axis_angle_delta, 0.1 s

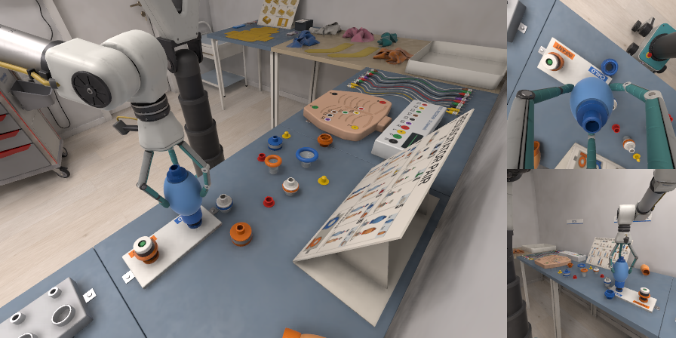R 430 -371 137, 0 0 -100, -2 100 0, 80, tips 0 -46 199, 41 23 199, -40 23 199. Base. Camera 823 -538 540, -52 54 -67, 76 65 -6

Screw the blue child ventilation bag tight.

position: 0.0 0.0 0.0; rotation: -0.48 0.17 0.86 0.1; gripper: 7.3; thumb: 0.0 -0.1 0.0; index: 0.0 0.0 0.1; middle: 0.0 0.0 0.1
